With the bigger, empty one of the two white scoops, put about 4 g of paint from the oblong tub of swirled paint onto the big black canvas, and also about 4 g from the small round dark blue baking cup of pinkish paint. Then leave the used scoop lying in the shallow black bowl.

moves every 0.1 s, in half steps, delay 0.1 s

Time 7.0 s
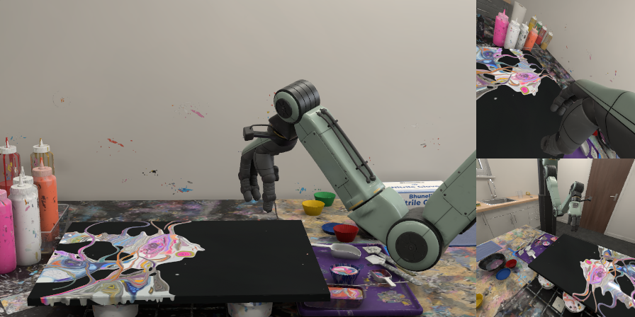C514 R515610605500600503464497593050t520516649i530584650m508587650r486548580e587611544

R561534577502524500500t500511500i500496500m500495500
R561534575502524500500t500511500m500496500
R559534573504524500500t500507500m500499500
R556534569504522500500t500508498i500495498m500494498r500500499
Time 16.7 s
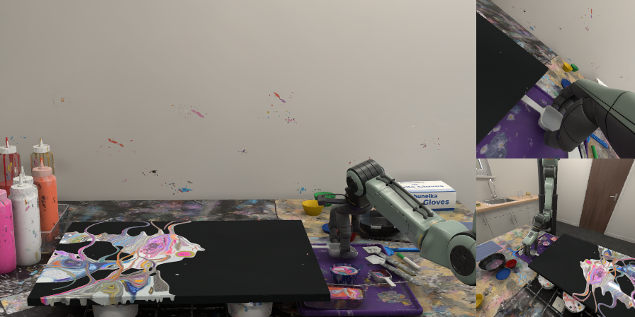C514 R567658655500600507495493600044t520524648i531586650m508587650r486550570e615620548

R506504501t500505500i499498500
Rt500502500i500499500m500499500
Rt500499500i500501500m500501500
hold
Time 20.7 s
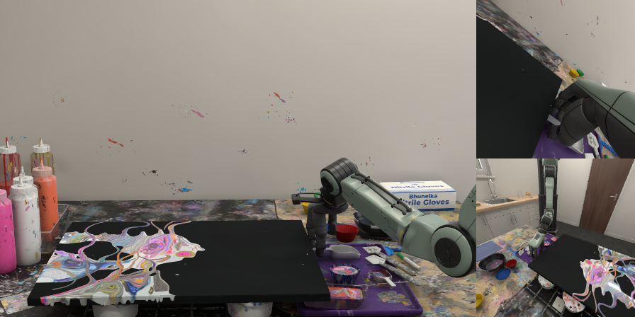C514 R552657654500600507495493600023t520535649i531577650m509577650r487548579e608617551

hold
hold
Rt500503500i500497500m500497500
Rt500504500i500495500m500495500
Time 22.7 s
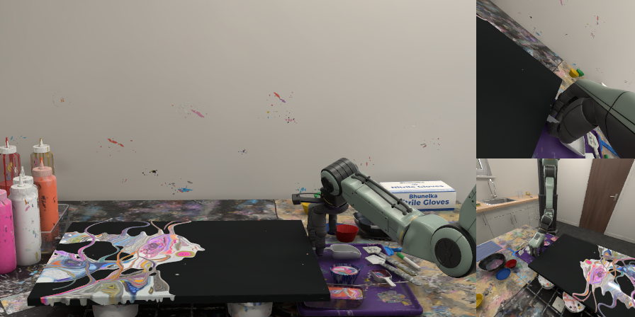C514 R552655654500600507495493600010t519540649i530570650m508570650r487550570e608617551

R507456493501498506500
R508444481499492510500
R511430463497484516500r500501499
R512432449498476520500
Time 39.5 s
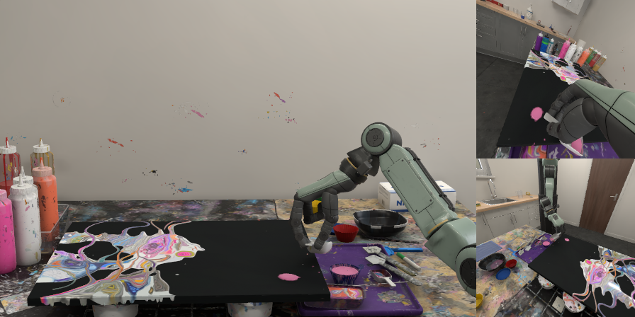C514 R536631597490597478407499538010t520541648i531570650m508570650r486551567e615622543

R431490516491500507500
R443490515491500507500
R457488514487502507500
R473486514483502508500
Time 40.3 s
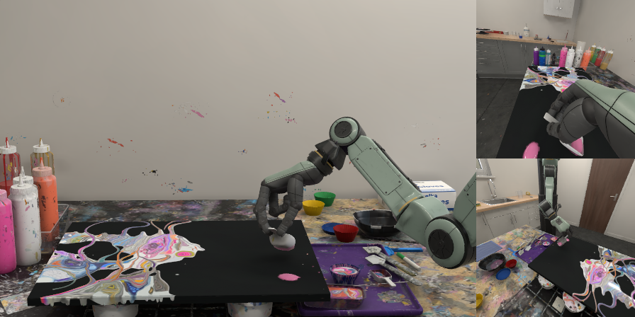C514 R521625603479585451408499538010t520541648i531570650m508570650r486551567e606614558

R508486527467502513500
R511488529465502513500
R511490531465500513500
R511490533467500513500
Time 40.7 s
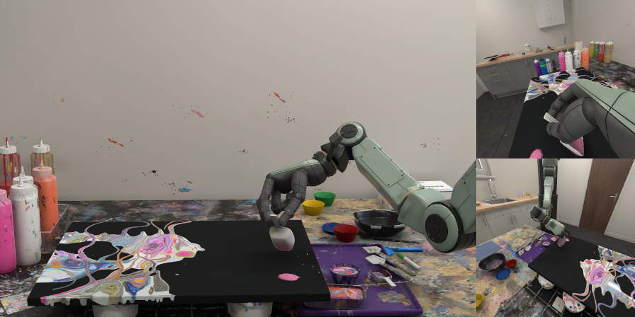C514 R523621609471566431408500539010t520541648i531570650m508570650r486551567e607609567

R513492533467500513500
R513496531467500511500
R513498531467502511500
R511500531469502511500
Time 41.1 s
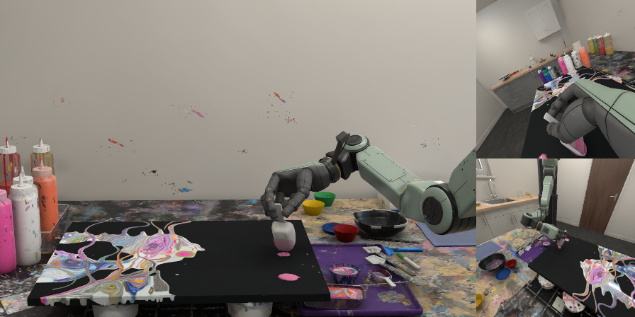C514 R525619615466543416408502538010t520541648i531570650m508570650r486551567e608603575

R511502529473502510500
R508502519481500508500
R505502512488500505500
hold
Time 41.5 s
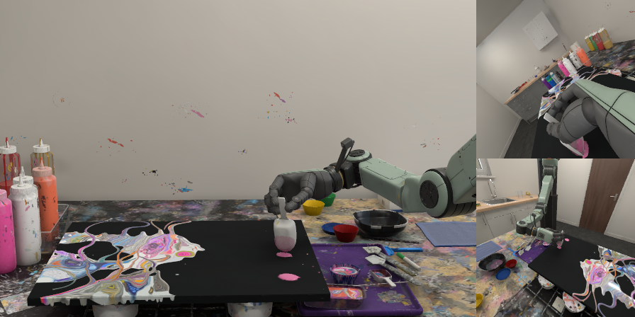C514 R527618620464526411408502538010t520541648i531570650m508570650r486551567e608598581

R500500500
hold
Rt499508498
hold
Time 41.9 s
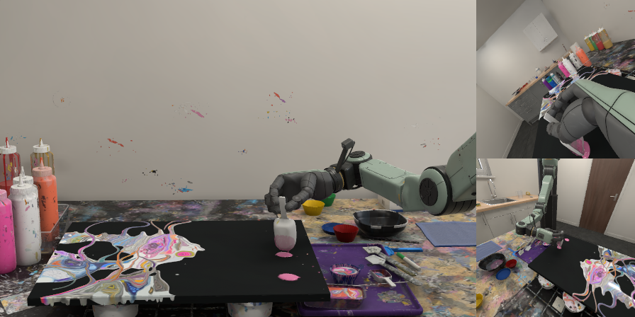C514 R527618620463526411408502538010t519541648i531570650m508570650r486551567e608598582

hold
hold
hold
R497498492508500495500
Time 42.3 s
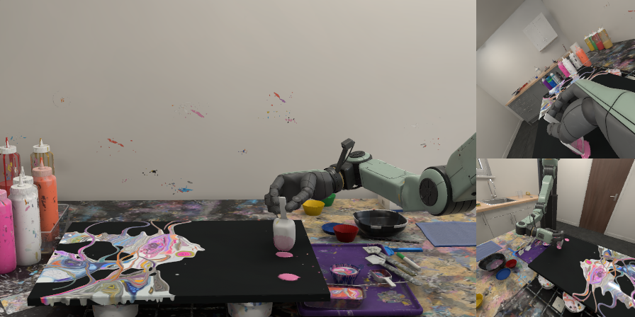C514 R527618620463526411408502538010t518540648i531570650m508570650r486551567e608598581

R497496486519500492500
R496496480527500490500
R498496478533500489500
R498498478535498489500t501509498
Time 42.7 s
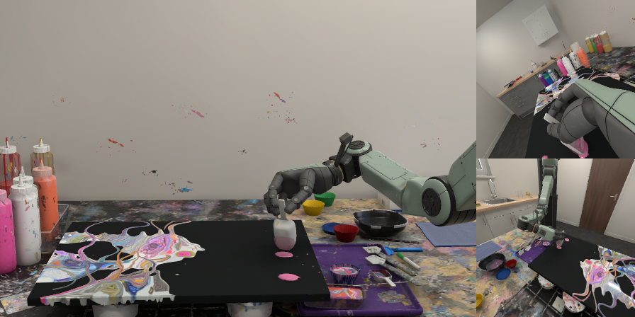C514 R526619616466546418408501539010t518540648i531570650m508570650r486551567e609603575

R500500480533498487500
R505502486533500487500
R510506495535502487500
R517506507535504487500
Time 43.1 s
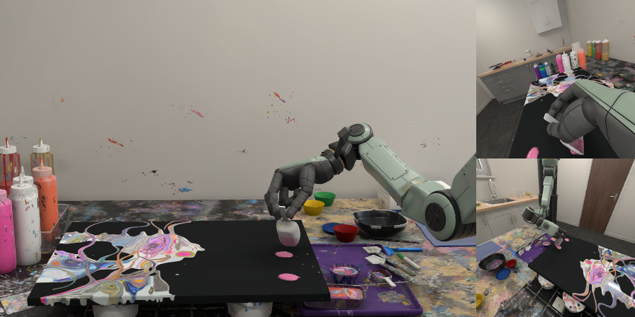C514 R527620614471569434408500540010t519540649i531570650m508570650r486551567e609608569

R525506516533506487500
R532508527533508485500
R538510539533510485500
R542512548531510485500
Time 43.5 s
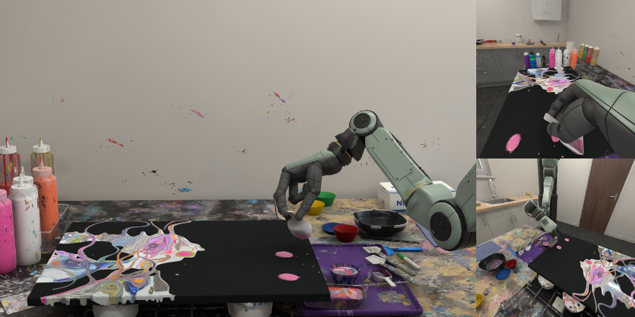C514 R534623621476586456411499546010t519540649i531570650m508570650r486551567e611611566

R547514556527512486500
R548514564521512488500
R550512568517512490500
R555512574515512493500
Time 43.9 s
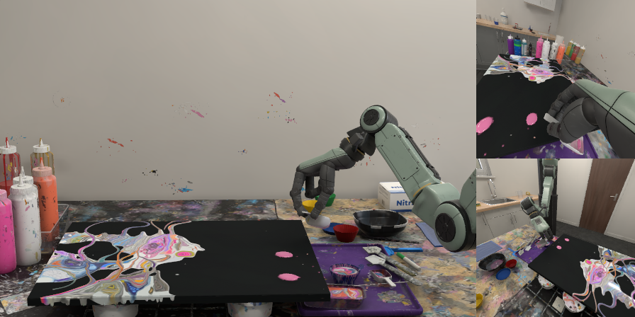C514 R545626636481594473415498553010t519540649i531570650m508570650r486551567e614611567

R557512579513512493500
R559510581511512493500
R560510585511512493500
R562510585509514493500
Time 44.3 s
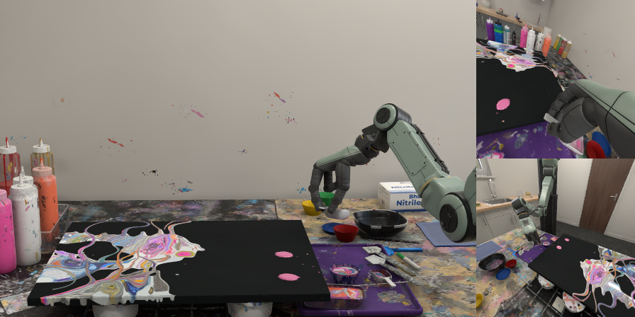C514 R558629654484597483420497560010t519540649i531570650m508570650r486551567e617607573

R562508587509514493500
R560508585507512493500
R559508583508512495500
R557508581508512495500
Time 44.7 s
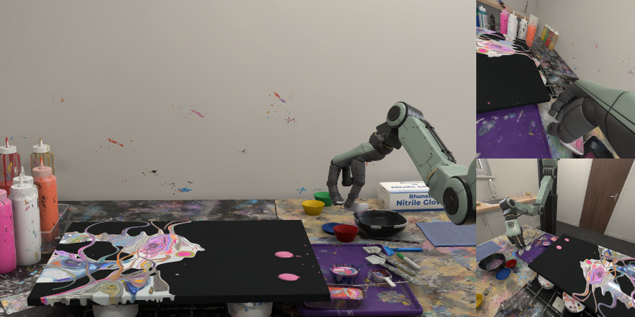C514 R572631674487599489426498568010t519540649i531570650m508570650r486551567e621601582

R555508578508510495500t502509497m500496499
R550510572506510495500
R548516568506510495500
R548524564506508495500
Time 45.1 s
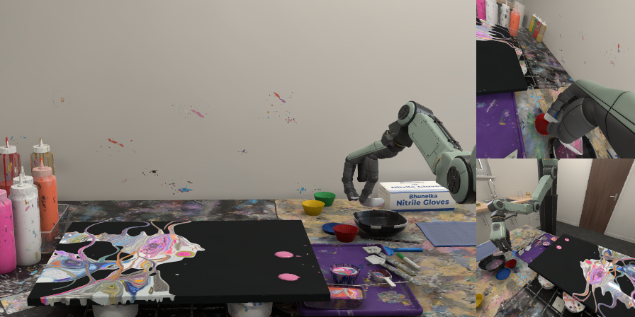C514 R584634690490599494432498573010t519541648i531570650m508570650r486551567e625592591

R546532562504506498500
R537532551504506498500
R525526538
R512514519
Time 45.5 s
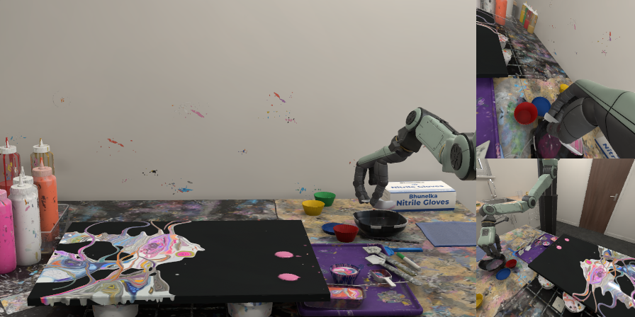C514 R593641702491600495434498575010t520541648i531570650m508570650r486551567e628582599

R503502506
R498500500502502500500
hold
hold
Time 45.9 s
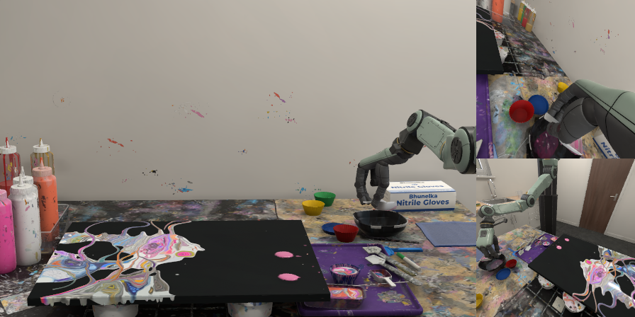C514 R593641703491600496435497576010t520541648i531570650m508570650r486551567e628582599

hold
hold
hold
hold
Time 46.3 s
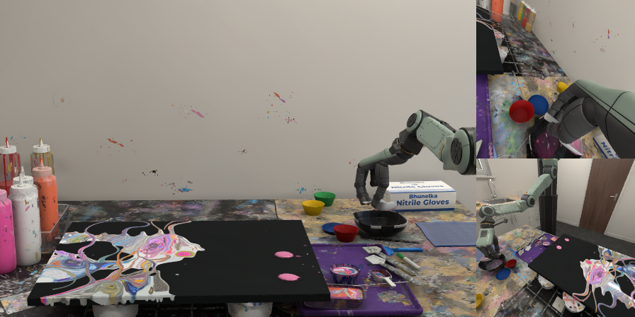C514 R593641703491600497435497576010t520541648i531570650m508570650r486551567e628582599

hold
hold
R502512498502494500500
R501526494504490500500
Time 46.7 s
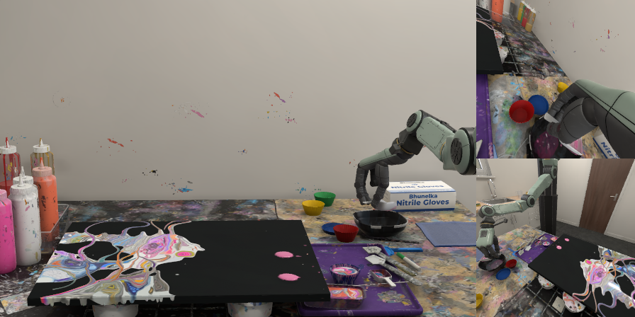C514 R593642703491600497434497575010t520541648i531570650m508570650r486551567e628581599

R503538494504488498500
R503544494504486498500
R502538498502488498500
R502532498500492498500m500495498
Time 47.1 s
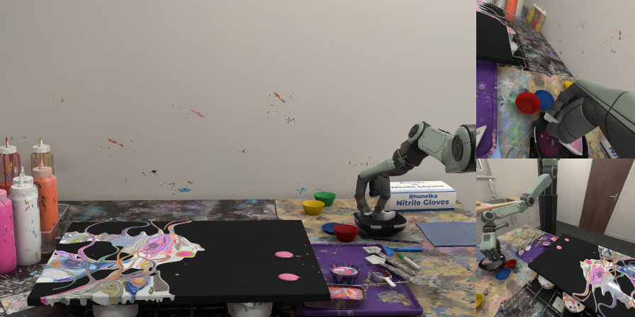C514 R594651701493600498427496568010t520541648i531570650m508570650r486551567e629578601

R500522500
R500518498
R500512500502500500500
R500508500
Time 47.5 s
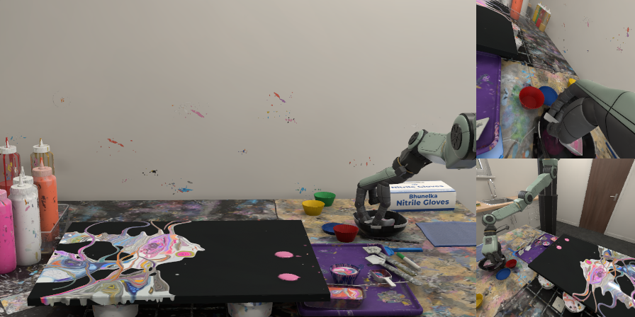C514 R594655701494600498426496567010t520541648i531570650m508570650r486551567e629575604

R500504500
hold
hold
hold
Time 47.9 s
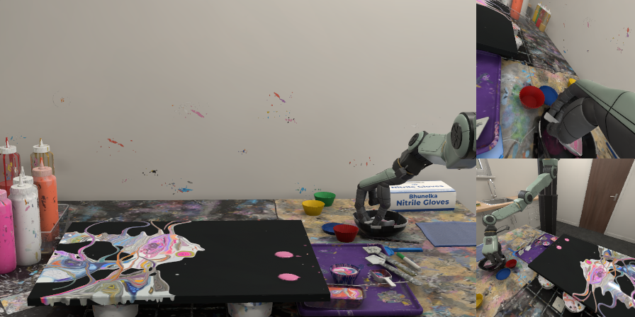C514 R594655701493600499426496567010t520540648i531570650m508570650r486551567e629574604

Rt500506498i499497499m500497498
Rt500502500i500499500m500499500
Rt500499500i500501500m500501500
hold
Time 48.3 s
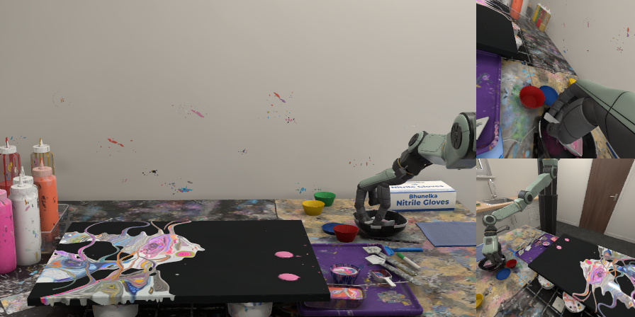C514 R594656701494600499426496567012t520539649i531570650m508570650r486551567e629574604

Ri500501500m500501500
Rt500499500i500501500m500501500
Rt500497500i500503500m500503500
Rt500495500i500506500m500506500r500499503
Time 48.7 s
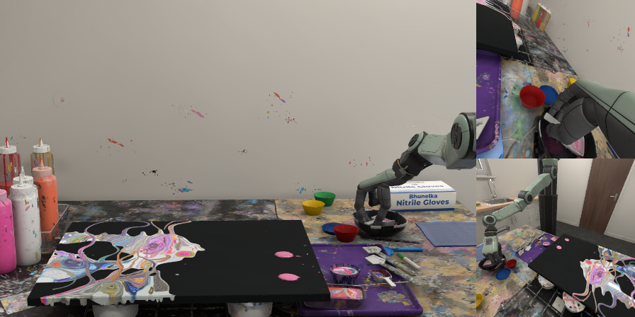C514 R594656701494600499426496567015t520537649i531572650m508572650r486551567e629574604

Rt500497500r500497507
Rt500499500r500497508
R500498500r500499507
R498488500r500500505
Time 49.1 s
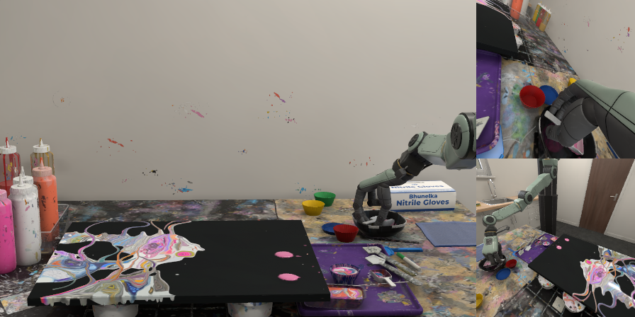C514 R594656701494600499426496567023t519535649i531577650m509577650r487548576e629574604

R498478500r500500504
R500466500
R502456498t500499500i500502500m500502500
R501446494t500495500i500505500m500505500
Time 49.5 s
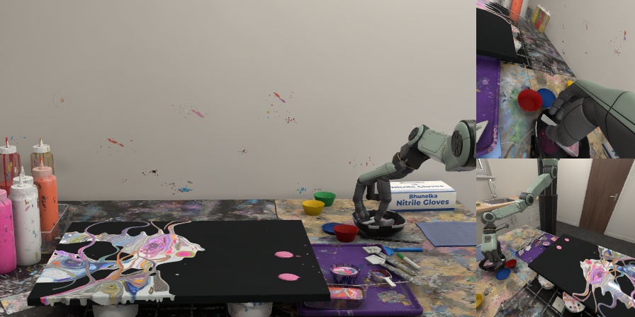C514 R594649701494600499426496567024t519535649i531578650m509578650r487548580e629580601

R503442488t500492500i500508500m500508500
R506436479t500490500i500510500m500510500
R508434473t500489500i500511500m500511500
R507430469i500507500
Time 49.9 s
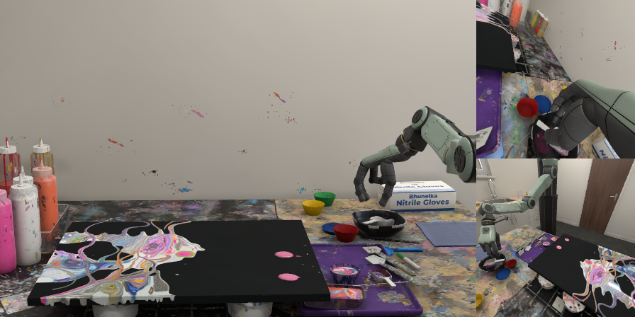C514 R595635697494600500426496567046t519524649i531589650m509589650r487548580e630587596

R509426465
R509432467
R508446471
R504466482
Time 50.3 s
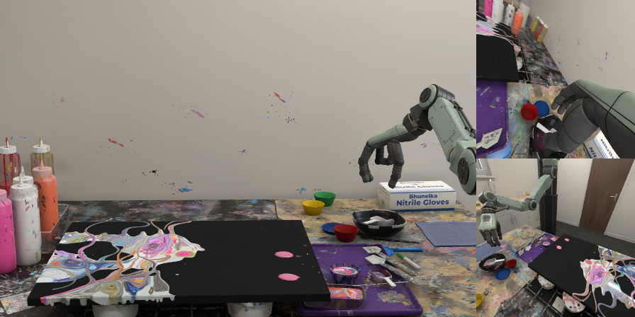C514 R597620690494600500426495567054t519520649i531592650m509593650r487548580e631591592

R501488494
R500498500
hold
hold
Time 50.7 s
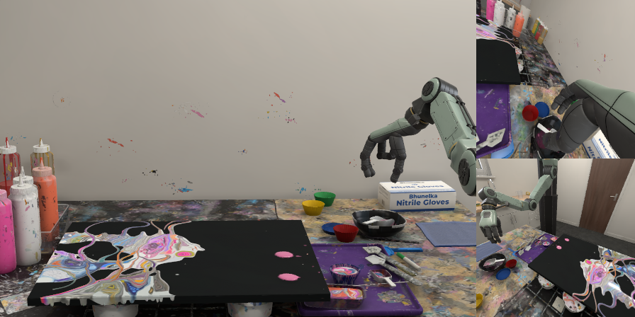C514 R597618689494600499426496567054t519520649i531592650m509593650r487548580e631591592

hold
hold
hold
hold
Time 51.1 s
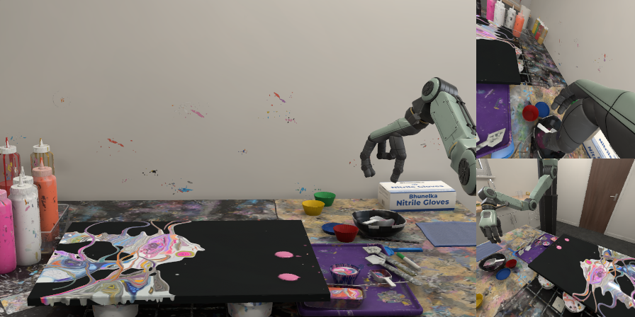C514 R597618689494600499426496567054t519520649i531592650m509593650r487548580e631591593

hold
hold
hold
hold
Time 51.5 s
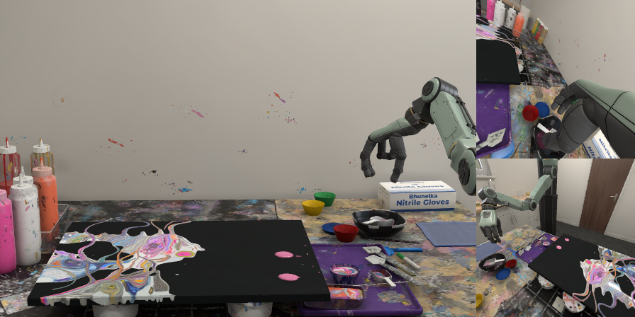C514 R597618689494600499426496567054t519520649i531592650m509593650r487548580e631591593

hold
hold
hold
hold
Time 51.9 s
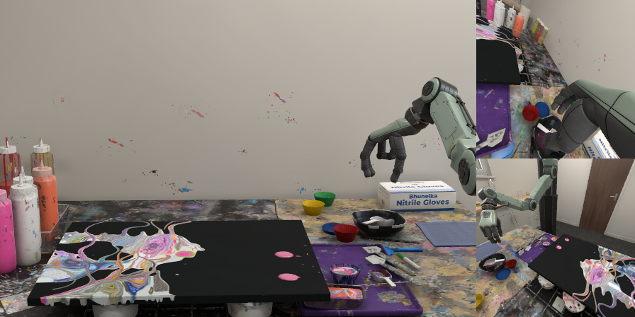C514 R597618689494600499426496567054t519520649i531592650m509593650r487548580e631591593

done
